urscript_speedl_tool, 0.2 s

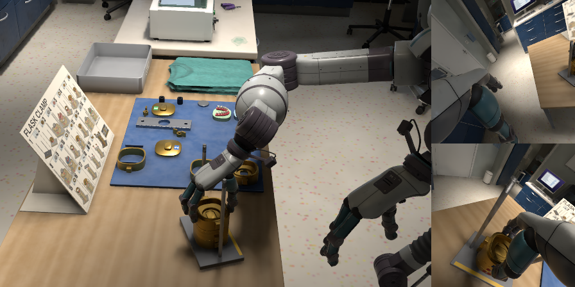R 26 912 1093, 0 100 1, -95 0 -32, 80, tips 22 8 153, 34 108 155, 9 108 155. L 302 697 757, -1 100 0, 91 1 41, 119, tips 22 14 152, 30 -130 154, 6 -130 154. Base. Camera 1019, 2 54 84, 100 -4 0

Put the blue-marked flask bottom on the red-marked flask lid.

speedl(in_tool([-0.002, 0.002, -0.015, -0.02, 0.00, 0.00]), a=5) # right
rq_move(116) # right
set_thumb([0.000, 0.000, 0.000]) # right
set_index([0.000, 0.000, 0.000]) # right
set_middle([0.000, 0.000, 0.000]) # right
speedl(in_tool([0.000, 0.000, 0.000, 0.00, 0.00, 0.00]), a=5) # left
rq_move(0) # left
set_thumb([0.000, 0.000, 0.000]) # left
set_index([0.000, 0.000, 0.000]) # left
set_middle([0.000, 0.000, 0.000]) # left
set_base([0.000, 0.000, 0.00])
